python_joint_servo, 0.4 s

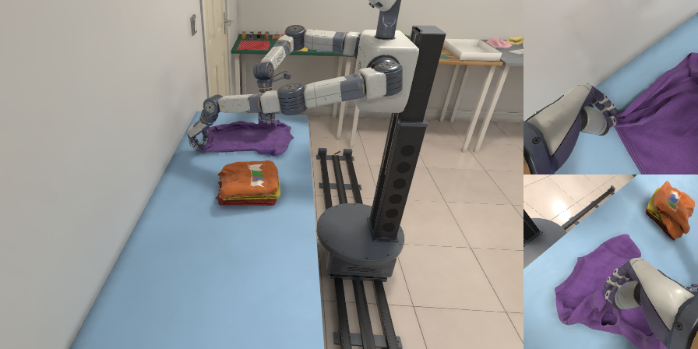R joints 91 23 -104 92 104 -65 -31, 486 -36 80, -6 -36 -93, -12 93 -35, 0, tips 16 44 122, 21 56 125, 4 54 124, -12 51 121, -27 53 109. L joints 79 10 -93 30 84 -48 22, 776 140 29, -14 -9 -99, -99 5 14, 0, tips 15 -43 122, 22 -56 125, 4 -55 124, -12 -51 122, -28 -53 110. Torso joints 652. Base. Camera 428 1546 816, 5 -83 -55, -100 -7 1
right.servo_j([1.588, 0.410, -1.816, 1.598, 1.818, -1.130, -0.545])
right.gripper.move(0.000)
right.move_thumb(0.016, 0.044, 0.122)
right.move_index(0.021, 0.056, 0.125)
right.move_middle(0.004, 0.054, 0.124)
right.move_ring(-0.012, 0.051, 0.121)
right.move_little(-0.027, 0.053, 0.109)
left.servo_j([1.371, 0.182, -1.627, 0.525, 1.458, -0.845, 0.383])
left.gripper.move(0.000)
left.move_thumb(0.015, -0.043, 0.122)
left.move_index(0.022, -0.056, 0.125)
left.move_middle(0.004, -0.055, 0.124)
left.move_ring(-0.012, -0.051, 0.122)
left.move_little(-0.028, -0.053, 0.110)
torso.move(0.652)
base.move(0.000, 0.000, 0.000)

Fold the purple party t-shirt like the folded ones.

right.servo_j([1.542, 0.307, -1.869, 1.527, 1.758, -1.107, -0.521])
right.move_thumb(0.017, 0.051, 0.119)
right.move_index(0.021, 0.050, 0.123)
right.move_middle(0.004, 0.053, 0.124)
right.move_ring(-0.012, 0.052, 0.121)
left.servo_j([1.361, 0.173, -1.625, 0.506, 1.461, -0.836, 0.372])
left.move_thumb(0.017, -0.051, 0.119)
left.move_index(0.021, -0.048, 0.122)
left.move_middle(0.004, -0.053, 0.123)
torso.move(0.658)
